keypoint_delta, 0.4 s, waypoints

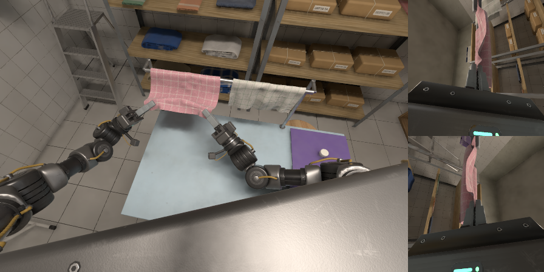R 8 533 405, -63 -35 69, -26 -74 -62, 2. L -191 532 442, 84 -35 42, -2 74 67, 2. Base. Head -12 60. Camera 773, 0 87 50, 100 0 0

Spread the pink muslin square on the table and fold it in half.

R500485500500499501500499501 L500484501500496496499503502 B500500500 E499500
